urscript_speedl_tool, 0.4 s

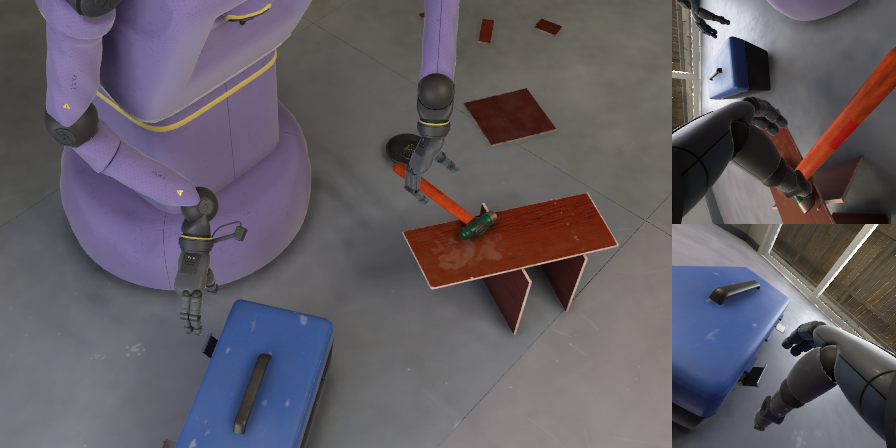R -231 1428 985, 10 98 -18, -28 -14 -95, 83, tips 16 -11 104, 26 92 106, 7 92 106. L 232 1356 1255, 54 82 -16, 73 -37 57, 75, tips 17 5 106, 26 -85 107, 7 -85 107. Camera 1622, 1 76 64, 100 -2 0

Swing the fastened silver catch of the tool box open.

speedl(in_tool([0.024, 0.001, -0.006, 0.25, 0.19, 0.44]), a=5) # right
rq_move(0) # right
set_thumb([0.000, 0.000, 0.000]) # right
set_index([0.000, 0.000, 0.000]) # right
set_middle([0.000, 0.000, 0.000]) # right
speedl(in_tool([0.000, 0.000, 0.000, 0.00, 0.00, 0.00]), a=5) # left
rq_move(24) # left
set_thumb([0.000, 0.000, 0.000]) # left
set_index([0.000, 0.000, 0.000]) # left
set_middle([0.000, 0.000, 0.000]) # left
